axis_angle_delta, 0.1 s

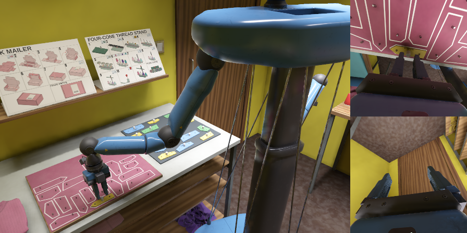R 341 -490 173, 57 0 -82, 0 100 0, 94. L 58 700 60, -13 -5 -99, 37 -93 0, 26. Base. Camera -814 637 846, 85 -26 -46, -30 -95 -2

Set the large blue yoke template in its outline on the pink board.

right position: 0.0 0.0 0.0
left position: 3.7 -3.5 0.7; rotation: 0.00 0.00 -1.00 3.0
base: 0.0 0.0 0.0
